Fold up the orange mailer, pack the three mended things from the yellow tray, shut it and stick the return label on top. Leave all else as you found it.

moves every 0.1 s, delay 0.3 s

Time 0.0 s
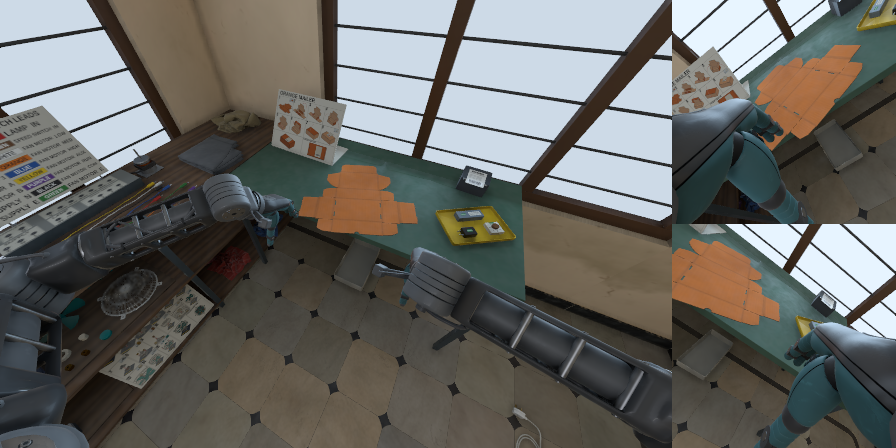C550 R544625312501600500545499589096t515488623i521606624m504606625r487607622e603575229 L461626351500600499455499411096t515512623i521394624m504394625r487393622e371587284

hold
B503500501
B510500503
B520500506
B531500510
B541499513
B550499516
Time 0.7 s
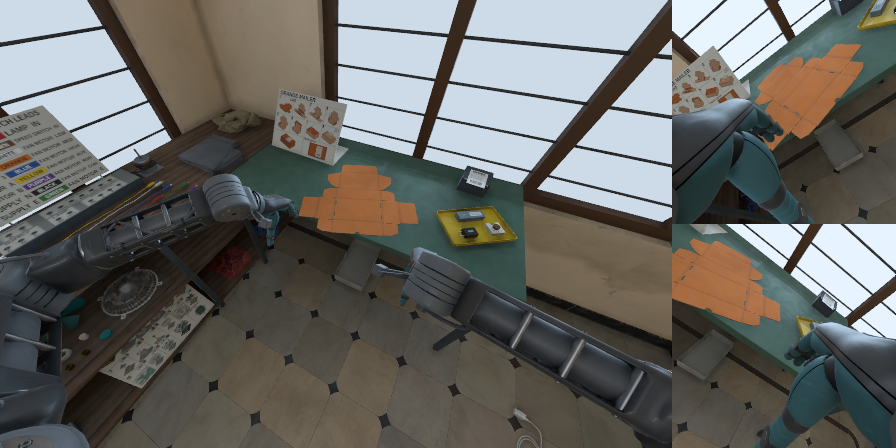C550 R544625311501600500545500589096t515488623i521606624m504606625r487607622e603575229 L460626351500600499455499411096t515512623i521394624m504394625r487393622e371587284

B557498518
B563497520
B568496522
B571496523
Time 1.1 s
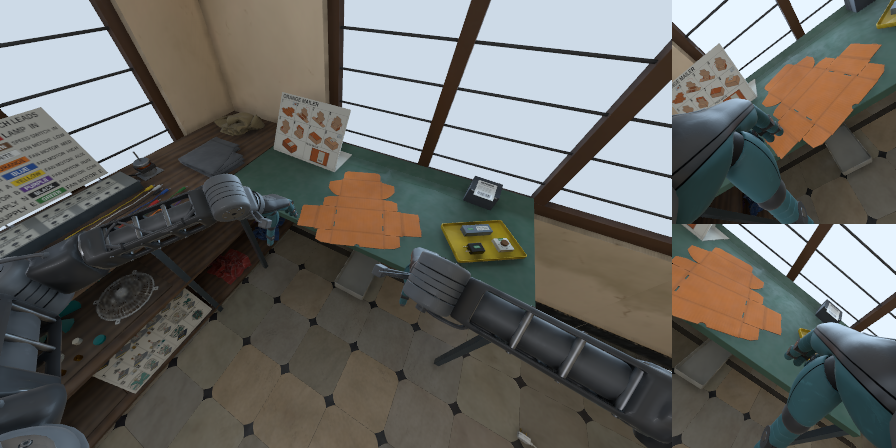C550 R544625312501600500545499589096t515488623i521606624m504606625r487607622e603575229 L461626351500600499455499411096t515512623i521394624m504394625r487393622e371587284

B573494524
B573492524
B571491523
B568491522
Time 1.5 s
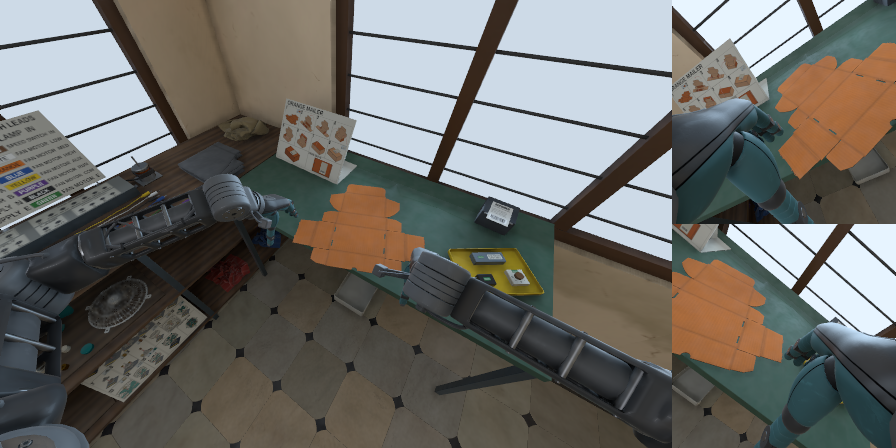C550 R544625312501600500545499589096t515488623i521606624m504606625r487607622e603575229 L460626352500600500455500411096t515512623i521394624m504394625r487393622e371587284

B563490520
B557490518
B549491516
B541492514
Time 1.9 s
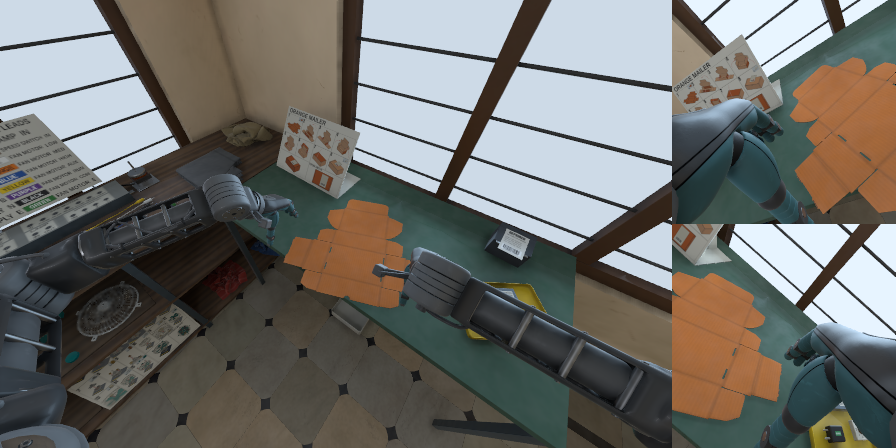C550 R544625312501600500545499589096t515488623i521606624m504606625r487607622e603575229 L461626352500600500455500411096t515512623i521394624m504394625r487393622e371587284

B532493511
B522495507
B511498503
hold
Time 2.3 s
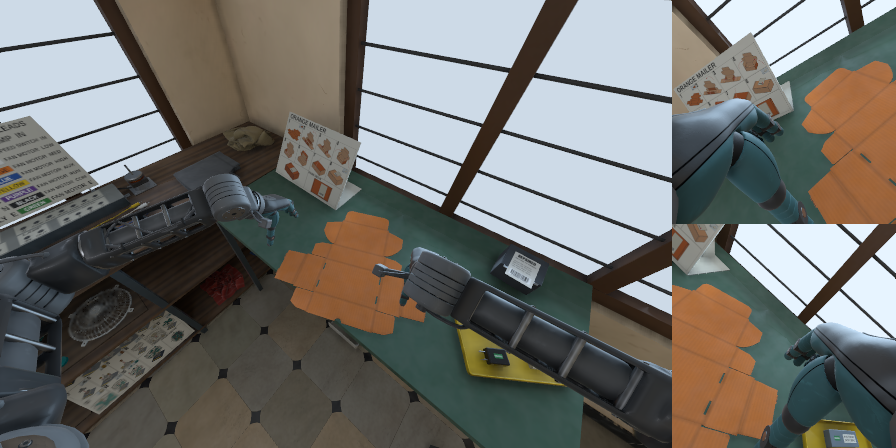C550 R544625312501600500545499589096t515488623i521606624m504606625r487607622e603575229 L461626352500600499455500411096t515512623i521394624m504394625r487393622e371587284

hold
hold
hold
hold
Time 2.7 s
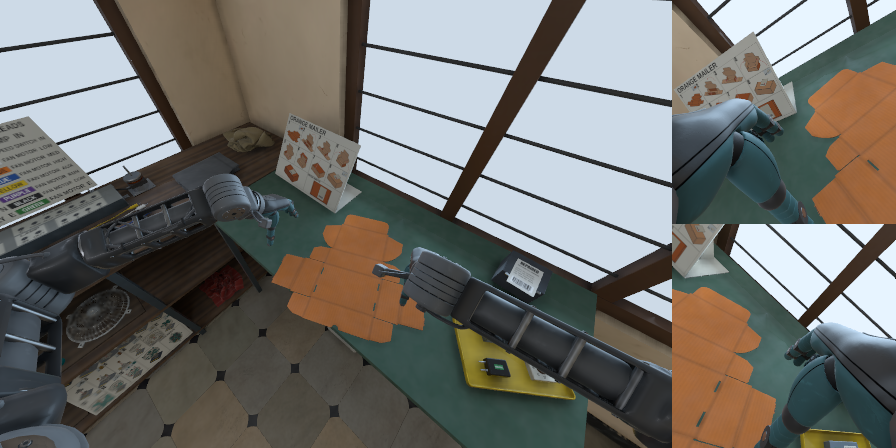C550 R544625312501600500545500589096t515488623i521606624m504606625r487607622e603575229 L460626351500600499455499411096t515512623i521394624m504394625r487393622e371587284

hold
hold
hold
hold
R497502499499500502500
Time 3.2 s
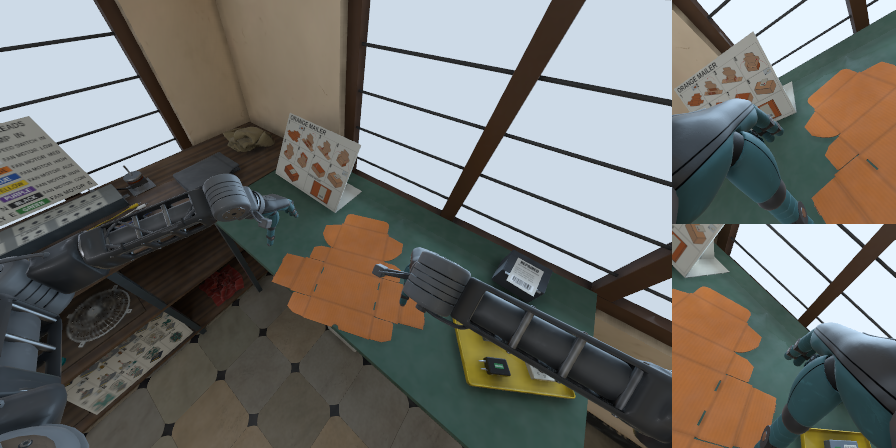C550 R544625312501600500545499589096t515488623i521606624m504606625r487607622e603575229 L461626352500600499455499411096t515512623i521394624m504394625r487393622e371587284

R493505498499501505500
R489508497498501509500e501502499
R484510496497502513500e501502499
R480511495495503516500e500507499
R475511494494504520500e501508498
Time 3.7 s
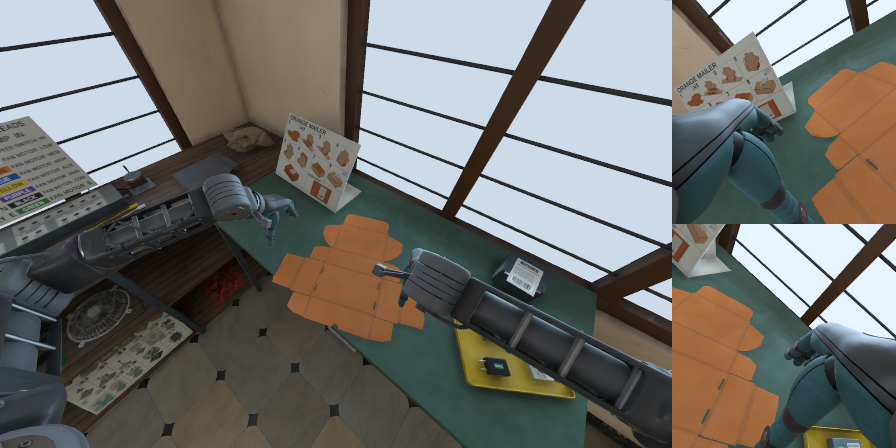C550 R542627311496600499546502589096t515488623i521606624m504606625r487607622e603576229 L461626352500600499455499411096t515512623i521394624m504394625r487393622e371587284

R470512493494505524500e501510497
R467512491492507528500e501513497
R463507490490509531500e501512497
R461503492489512534500e501511497
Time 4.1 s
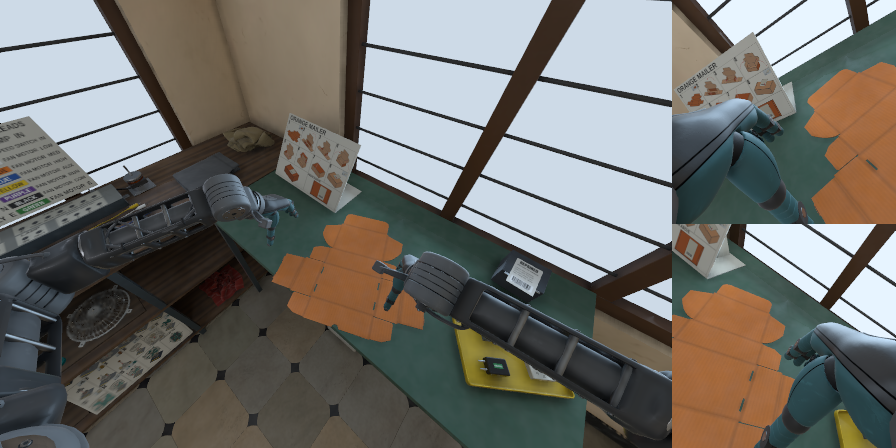C550 R532631309472596493547520586096t515488623i521606624m504606625r487607622e603579228 L461626352500600500455500411096t515512623i521394624m504394625r487393622e371587284

R460497493487515536500e501513496
R461491495485517539500e501515495
R462485499483520541500e500518495
R467478505480523543500e500517495
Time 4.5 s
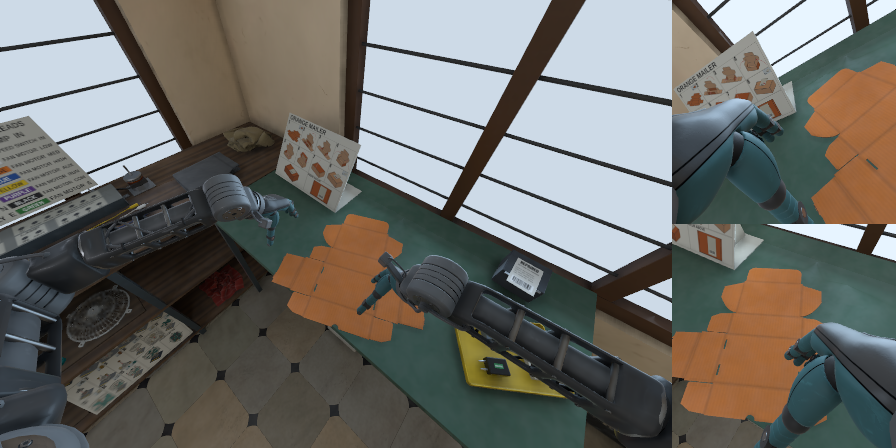C550 R516633305432573488543551574096t515488623i521606624m504606625r487607622e603583227 L461626352500600499455499411096t515512623i521394624m504394625r487393622e371587284

R475473511478525545500e500518494
R485471518475527547500e501518492
R496472525472530547500e500519492
R509475532470532548500e500518491
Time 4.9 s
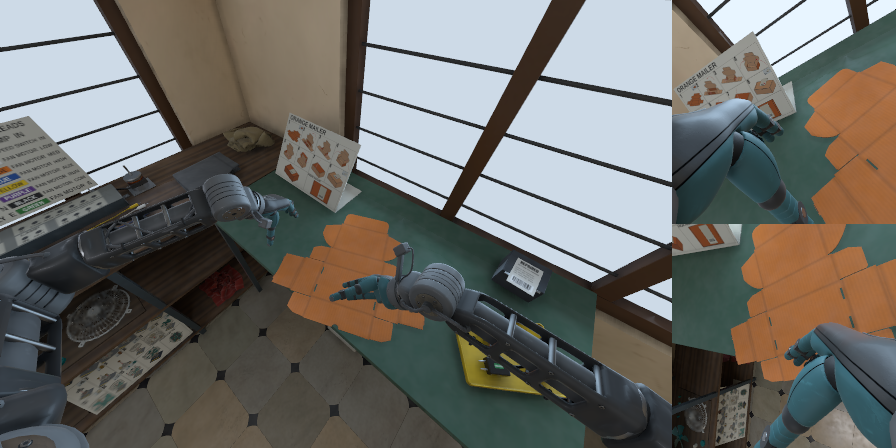C550 R500624306402521501519586546096t515488623i521606624m504606625r487607622e603590225 L461626351500600499455499411096t515512623i521394624m504394625r487393622e371587284

R521482536468533548500e499520490
R533493539466534548500e499520490
R543505539464534548500e498520490
R552518536463535548500
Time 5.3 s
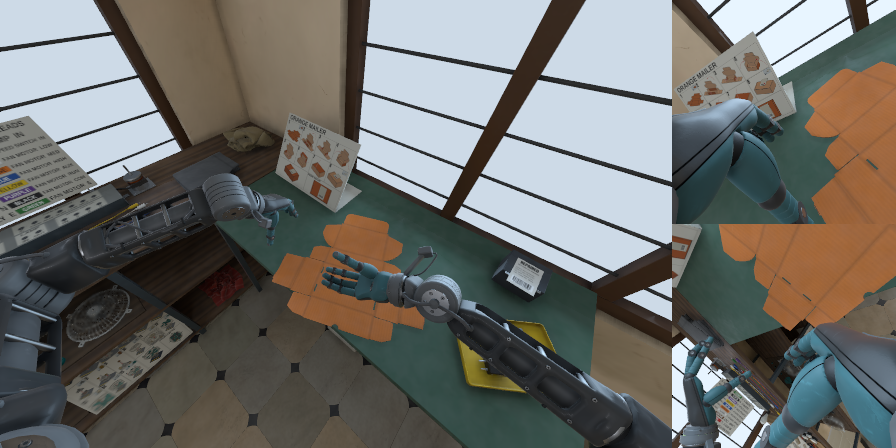C550 R500611318417467546468594511096t515488623i521606624m504606625r487607622e603598222 L461626352500600499455499411096t515512623i521394624m504394625r487393622e371587284

R558533530463536547500
R560548522462537545500
R559560511462537543500e498516489
R556568500462537541500
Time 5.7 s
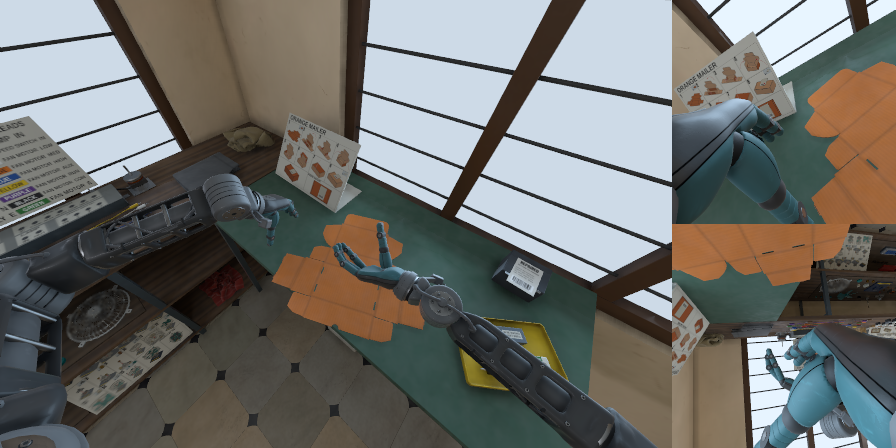C550 R520615335478467592417556500096t515488623i521606624m504606625r487607622e602606217 L461626352500600499455499411096t515512623i521394624m504394625r487393622e371587284

R550576487463537540500
R538563481467537538500
R525535484475537537500e493512497
R514507490482536536500e493507503
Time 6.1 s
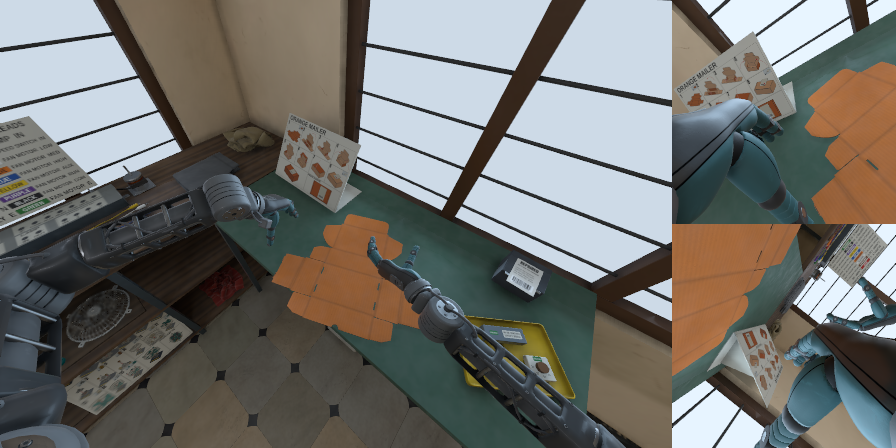C550 R546642339534523591406508533096t515488623i521606624m504606625r487607622e602612213 L461626351500600499455499411096t515512623i521394624m504394625r487393622e371587284

R509497492486535534500e492507504
R506498489488534532500e492509503
R503498486489532529500e492508503
R502498486490530526500e493507502
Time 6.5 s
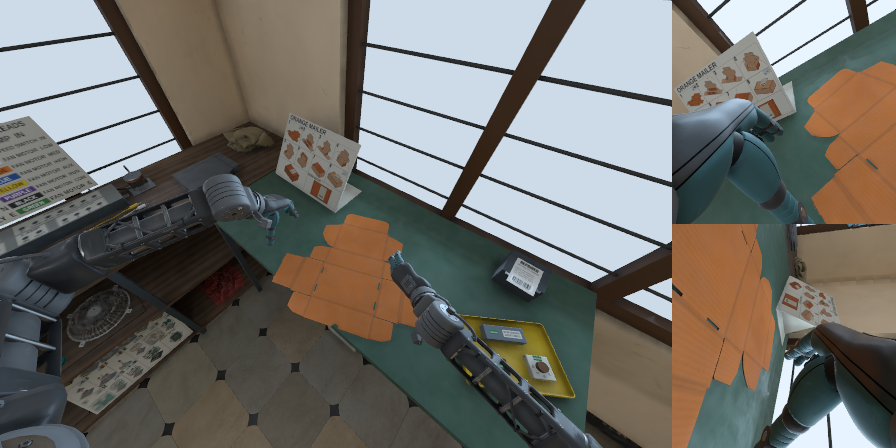C550 R556656331546571553438483576096t515488623i521606624m504606625r487607622e599617212 L461626352500600499455499411096t515512623i521394624m504394625r487393622e371587284

R501498486490527524500e493506502
R500499485491525521500e493506501
R500498486492522518500e494506501
R499498487493520515500e495505501
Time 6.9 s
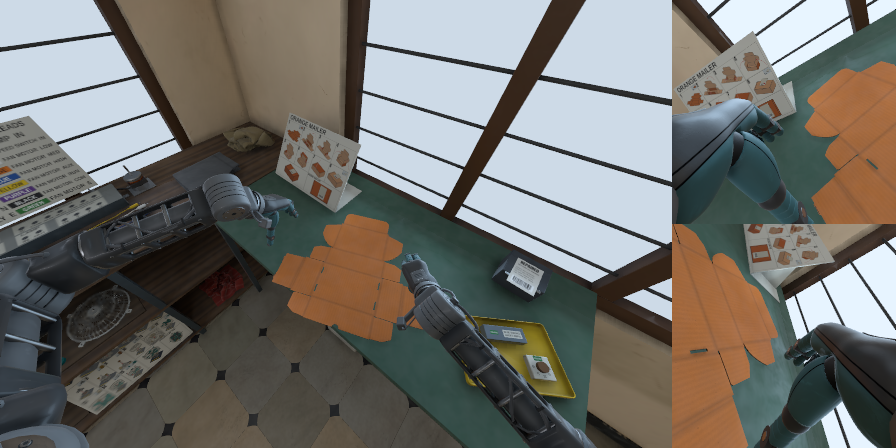C550 R557656325530593523485480597096t515488623i521606624m504606625r487607622e596619213 L461626352500600499455499411096t515512623i521394624m504394625r487393622e371587284

R499499489494517512500e496504502
R498498491495514510500
R499498492496510507500
R499499494497507505500
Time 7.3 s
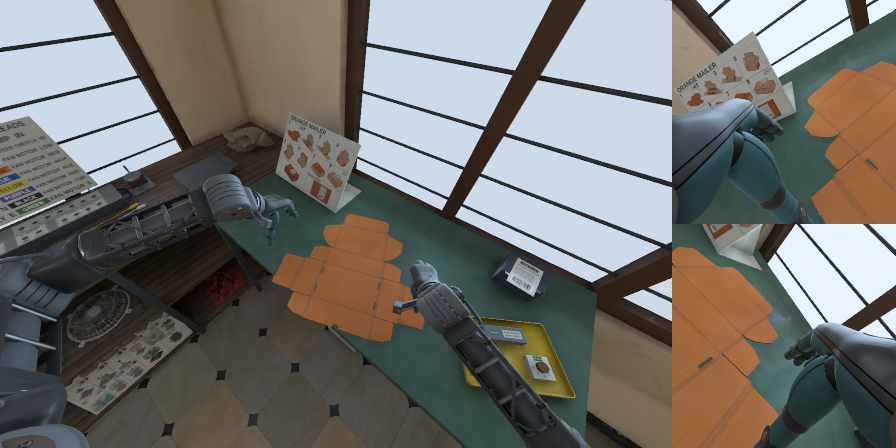C550 R556656318510599506519492598096t515488623i521606624m504606625r487607622e594622213 L461626351500600499455499411096t515512623i521394624m504394625r487393622e371587284

R500500497498504503500
R500500499
hold
hold
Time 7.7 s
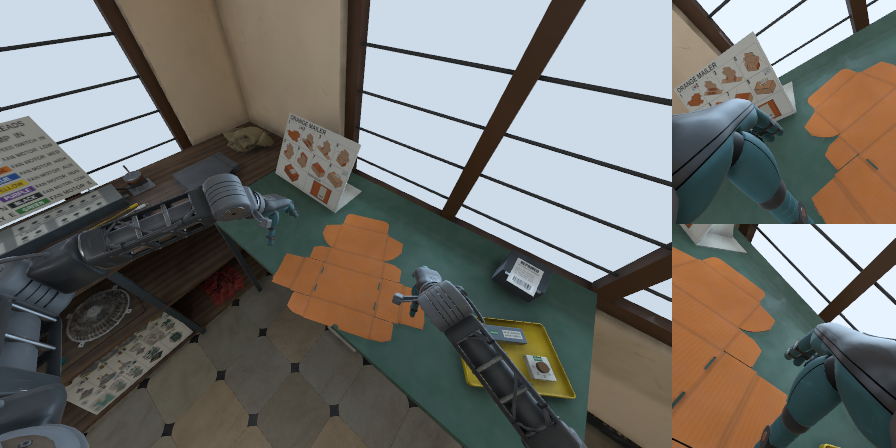C550 R555655315501600501533499594096t515488623i521606624m504606625r487607622e593622213 L461626351500600499455499411096t515512623i521394624m504394625r487393622e371587284

hold
Rt500499500i500501500
Rt500494498i500507497m500504498r500502499
Rt499486493i500514492m500512493r500508496
Rt500481487i500521486m500517488r500514491
Rt501482486i500519485m500516488r500515489
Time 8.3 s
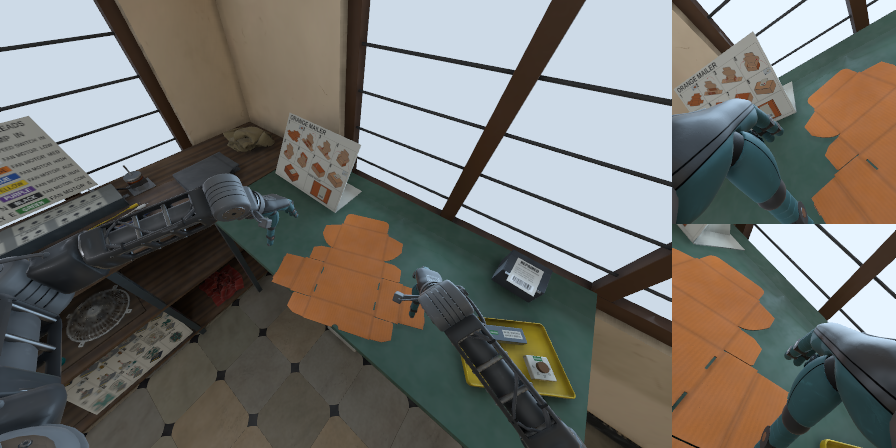C550 R555655315500600500533500594096t515487623i521606624m504607625r487607621e593622213 L461626352500600499455499411096t515512623i521394624m504394625r487393622e371587284

Rt499489491m500512491r500515488
Rt500495496m500508494r500511491
Rt500498498i500502498
Rt501499498
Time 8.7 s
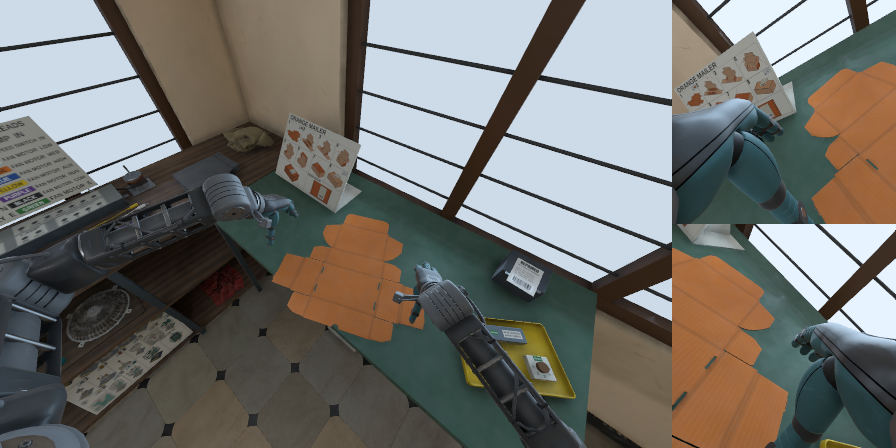C550 R555655315500600500533500594096t515465609i521628609m504626612r487624610e593622213 L461626352500600499455499411096t515512623i521394624m504394625r487393622e371587284

R502505501t500501500i500498501m500499501r500499501 L502502501500501500500t500497501i500502501m500501500r500502500
R505515501500499500500 L507505502500503500500t500492502i500504501m500502500
R507527502499498500500t500503503i500499500m500499500r500496504 L514511503500505500500t500497501i500502501m500501500r500504500
R508536502500498500500t500506504i500497502m500498501 L521516505500507500500t500485503i500509502m500507500
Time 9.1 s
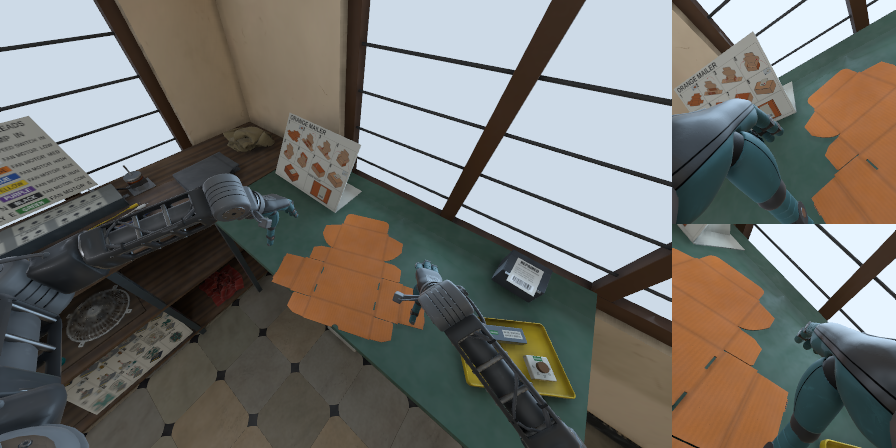C550 R556656315500600500533500594096t515464607i521629607m504630609r487630605e593623213 L461626352500600499455499411096t515512623i521395624m504394625r487394622e371587284

R506538502500498500500t500502502i500498502m500496503r500497503 L525520506500508500500t500499500i500504500m500505500r500505500
R504536500t500503503i500497503m500496504r500497502 L526521507500509500500m500505500
R501526500t500502502i500498503m500496504e497504497 L526521507500510500500t500496500i500502500r500505500
Rt500503502i500499500m500499500 L526521507500510500500t500500499i500501500m500504500
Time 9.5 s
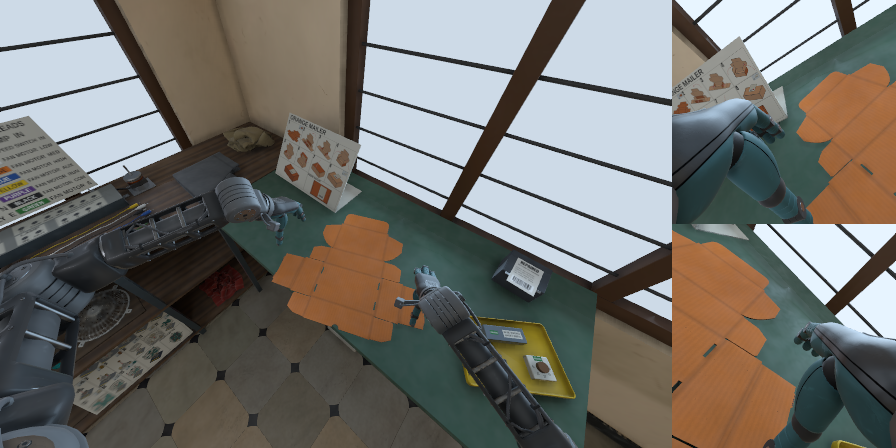C550 R558669316500600500531500595096t515469610i521626609m504627611r487626609e592626210 L468632353500600499447499415084t515500626i521403626m504400625r488398622e376593288

R500502501t500512506i500493503m500496501 L527520507501509500500t500498499i500504500m500505500r500505500
Rt500501500i500499500m500499500 L527520507501509500500t500500499m500505500r500504500
R500500500t500505503i500496503m500497502 L527520507500509499500t500497500i500503500m500505500r500505500
Rt500511505i500493504m500495502 L526521507500509500500t500495500i500504500m500505500r500504500
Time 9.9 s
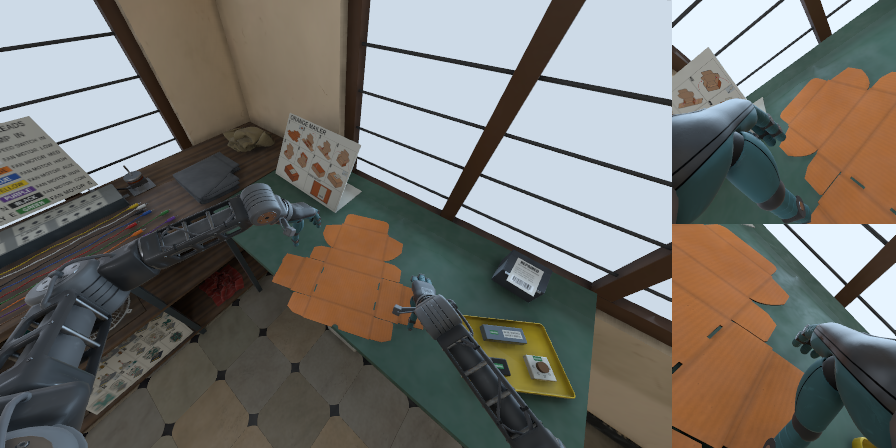C550 R559676316500600500530500595096t515473614i521623612m504624613r487624610e591627210 L479640356499600499436499423082t515501625i521405626m504404625r488404622e385601292

Rt501515507i500490505m500494502 L526521507500510500500m500505500r500505500
Rt500492496i500504499m500503500 L526520507501510500500t500496500i500503500m500505500r500505500
Ri500508497m500505499 L526520507501509499500t500496500i500504500m500505500r500505500
L526521506500509500500t500496500m500505500r500505500
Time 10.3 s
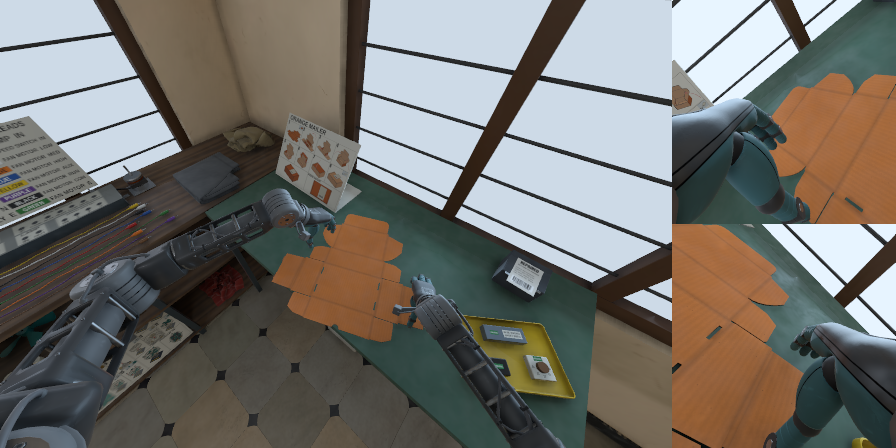C550 R559676316500600500530500595096t515484620i521615616m504618615r487624610e591627210 L490649359499600499426499433072t515497625i521410626m504410625r488409622e395607296

L526521506500509500500t500496500i500503500m500505500r500505500
L527520507500509500500t500496500i500504500m500505500r500505500
L526520507501509499500t500496500i500505500m500505500r500505500
L526521507500510500500t500496500m500504500r500504500
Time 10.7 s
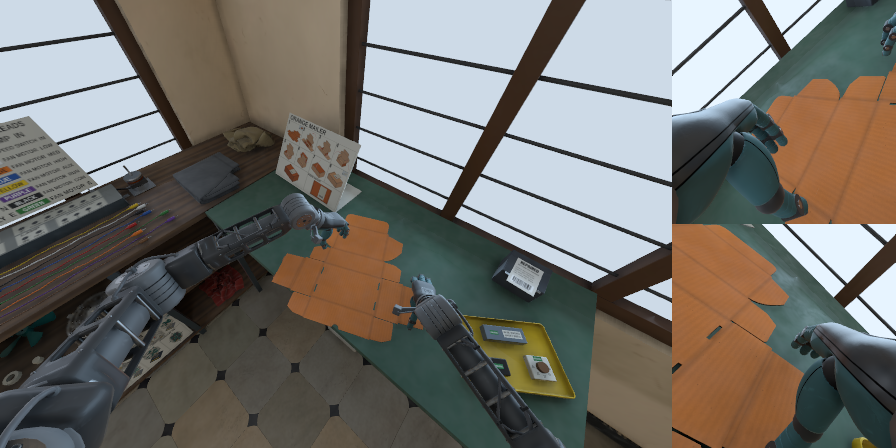C550 R559676316500600500530500595096t515471613i521623613m504623615r487624610e591627210 L500657362499600499418499443062t515492625i521413626m504416625r488416621e406611298

L524519506500509500500t500496500i500504500m500504500r500504500
L519515505500507500500t500496500i500504500m500503500r500503500
L512510503501504500500t500496500i500505500
Lt500498500i500501500
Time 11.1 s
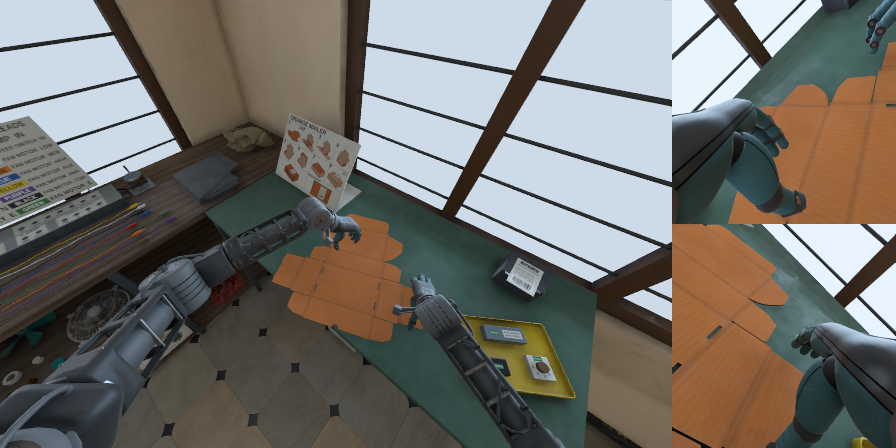C550 R559676316500600500530500595096t515471613i521623613m504623615r487624610e591627210 L511665365500600499411499454053t515488625i521418626m504422625r488421622e418613300

Lt500490498i500506499m500503499
L500500500t500497500i500503500m500501500
Lt499500500i500501500m500499500
R500501500
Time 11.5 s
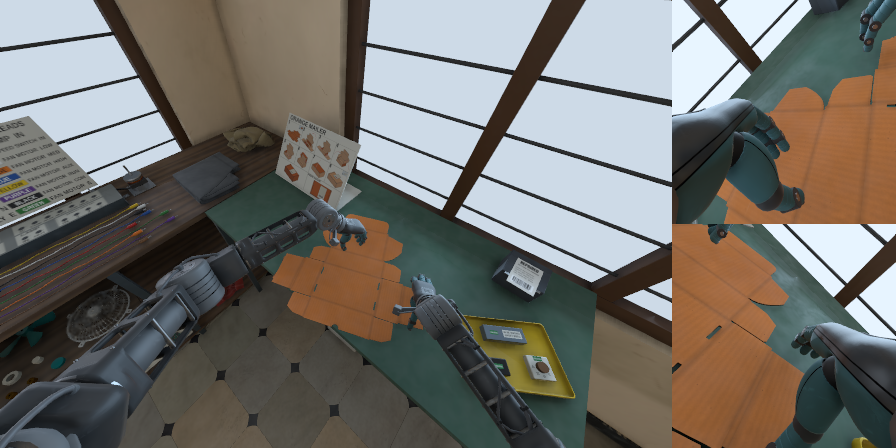C550 R559675316500600500530500595096t515471613i521623613m504623615r487624610e591627210 L514668365500600500409500458044t515483624i521423626m504424625r488423622e422614300

R500505500 Lt500502500m500499500
R500510500r500499501
R499514500
R499514500
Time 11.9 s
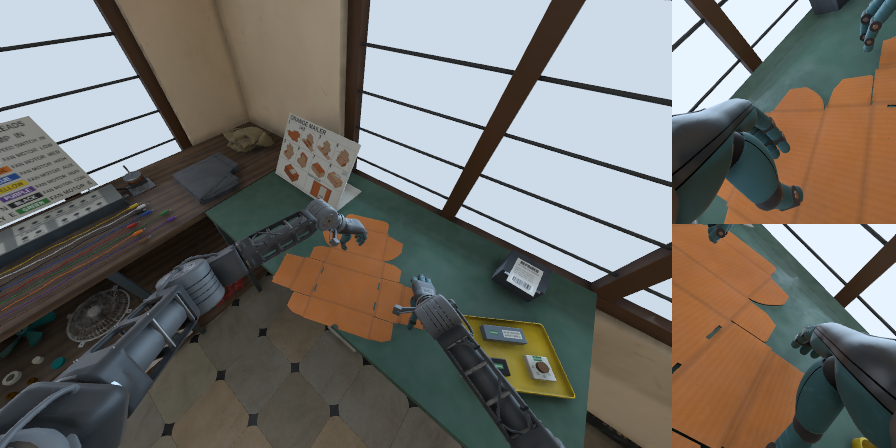C550 R559676316500600500530500595096t515471613i521623613m504623615r487624610e591627209 L514668365500600500409500458044t515482624i521424626m504423625r488423622e422614300

R499509500
hold
hold
Rt500504503i500495504m500495504r500495504
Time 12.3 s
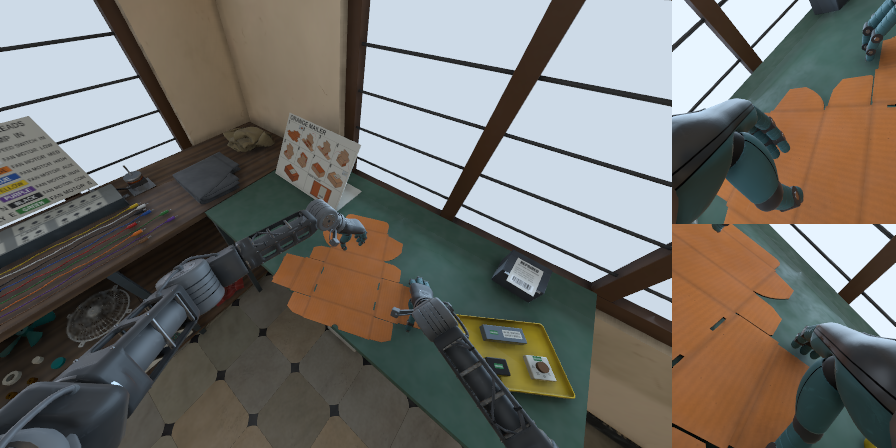C550 R558681316500600500530500595096t515470613i521623613m504623614r488623611e589628209 L514668365500600500409500457044t515483624i521424626m504423625r488423622e422614300

Rt500509506i500494504
Rt500510506i500494504m500495504r500495504
R500502499t500502501i500494504m500493504r500494504
Rm500493504
Rm500492504
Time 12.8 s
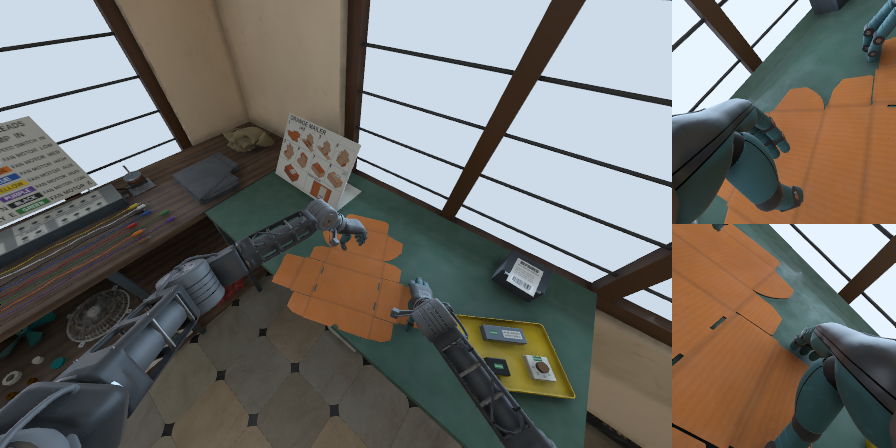C550 R558681316500600500530500595096t515475617i521618617m504622617r488619614e589628209 L514668365500600500409500457044t515483624i521424626m504423625r488423622e422614300

Rt500503501
Rt500505503
Rt500503501i500497501m500495501
Rt500506502i500494502m500494501r500495503
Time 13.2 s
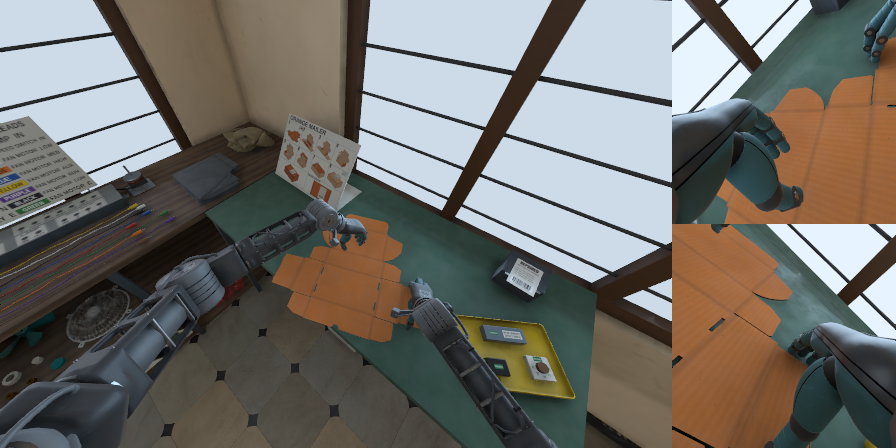C550 R559680317501600501530499595096t515476617i521614620m504620619r488614618e589628209 L514668366500600500409500457044t515483624i521424626m504423625r488423622e422614300

hold
Rm500495502
Rt500505502i500495502
hold
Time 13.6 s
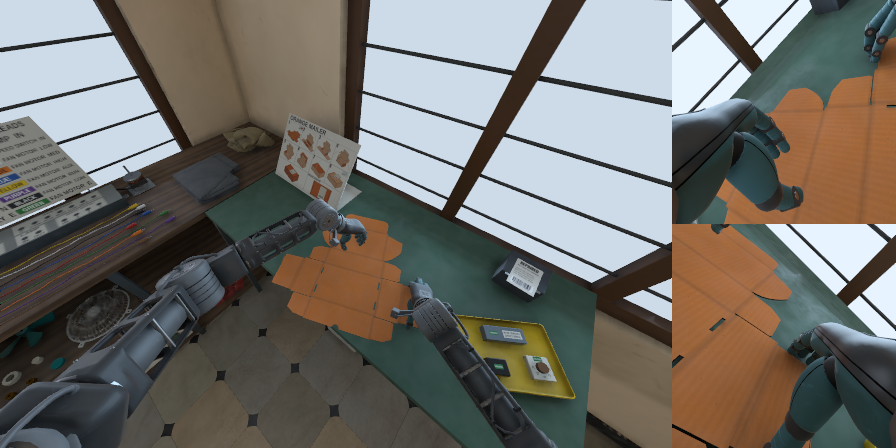C550 R558680317501600501530499595096t515478618i521613620m504618619r488612619e589628209 L514668366500600500409500457044t515483624i521424626m504423625r488423622e422614300

hold
R499505512499503501500
R499505525499506501500
R498505522
R499505509498502500500t501505502i500495502m501502500r500497501
hold
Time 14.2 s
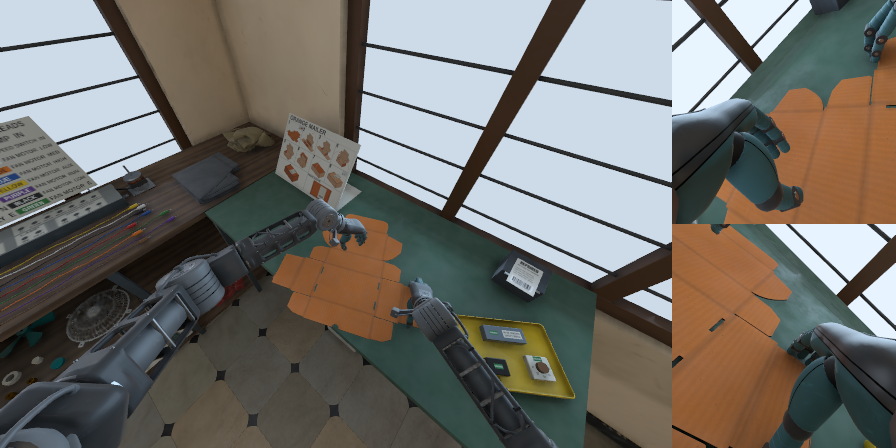C550 R558680320500600501532499595096t514479618i521612620m503614620r488611620e586628213 L514668365500600500409500458044t515483624i521424626m504423625r488423622e422614300

R500506498
hold
R500504499t499502500i500497501m500500501r500498500
R500503500t500501500i501500500m500499500r501500500
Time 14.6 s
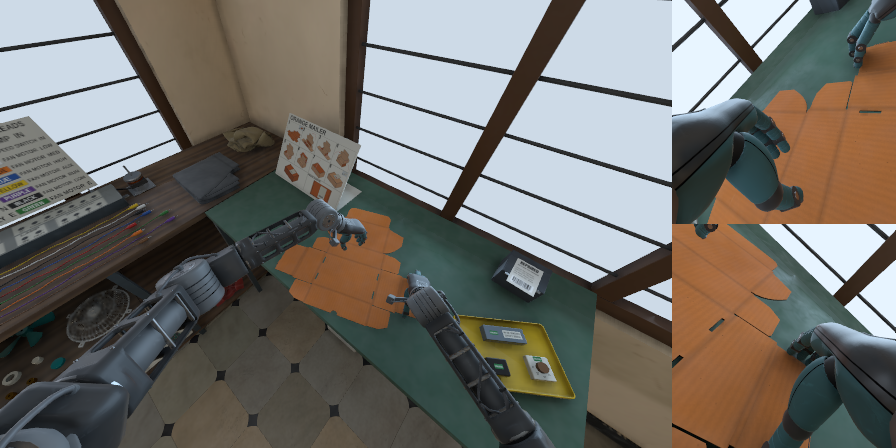C550 R558680324501600501535499594096t515480619i521613620m504615620r488612620e585628215 L514668365500600500409500457044t515483624i521424626m504423625r488423622e422614300

R500493501499499501500t500498499i500502499m500502499r500502499
R500478500t501496498i500505497m500504497r500505497
R501472501t501492495i500509494m500507495r500511492
R501482501t502493496i500507495m500505497r500510492
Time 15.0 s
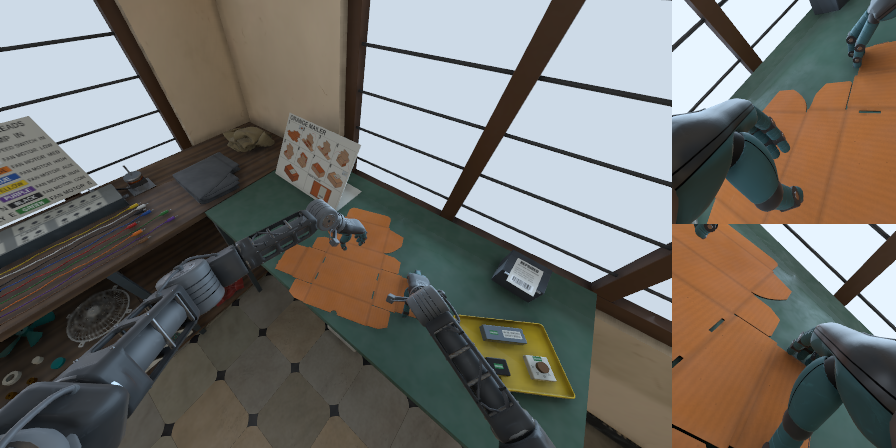C550 R558679324500600500535500594096t515480618i522613620m504615619r488612619e585628216 L514668365500600500409500457044t515483624i521424626m504423625r488423622e422614300

R500495500t499496497m500503498
hold
Rm500501500
Rm500501500
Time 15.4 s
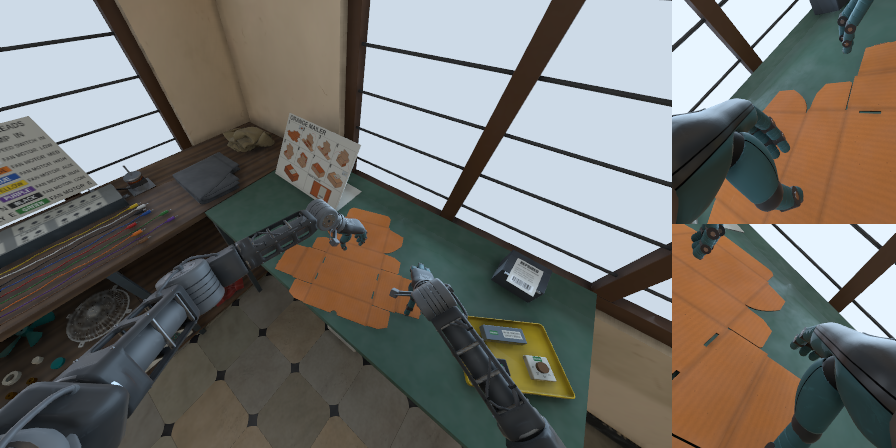C550 R558672324500600500534500594096t516472614i521621614m504621615r488623611e586626216 L514668365500600500409500457044t515483624i521424626m504423625r488423622e422614300

Rt517510505i500504498m500503500
Rt548538505i502510493m500507499r499504499
Rt563569491i504517487m500521494r497510496
Rt547592470i504513490m501526489r495517490
Rt505593458i503509492m501518491r496516489
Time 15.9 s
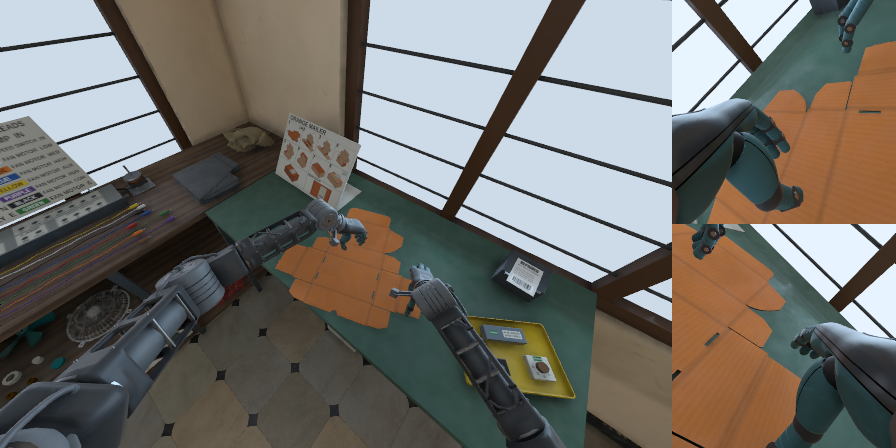C550 R558672324500600500534500594096t525476616i522624613m504624615r488624611e586626216 L514668365500600500409500457044t515483624i521424626m504423625r488423622e422614300

Rt481566467i502506494
Rt479534481m500504497r499502498
Rt490508498i501498502m500494505r500497502
Rt492494511i501486513m500451523r501471518
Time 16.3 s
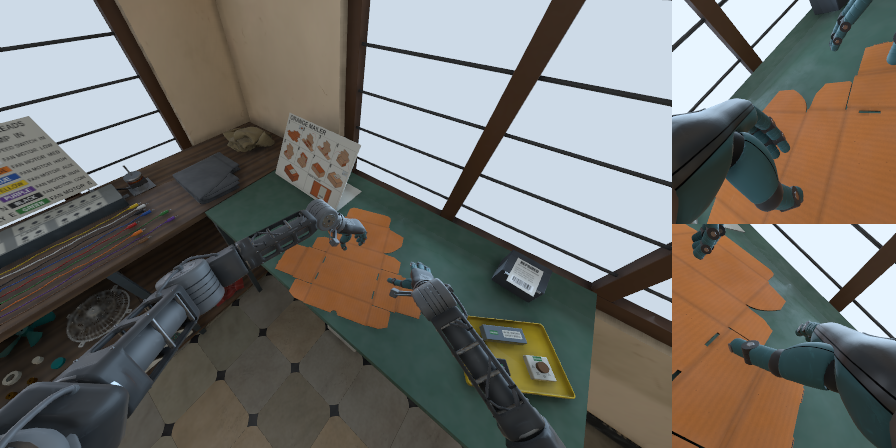C550 R558672324500600500534500594049t581581584i526640601m505650605r483642600e586626216 L514668365500600500409500457044t515483624i521424626m504423625r488423622e422614300

Rt485486518i502480517m500402504r505420513
Rt475482517i502477516m501401456r507400472
Rt475485509m501441438r506428445
Rt483490505i501491505m501485456r503474448
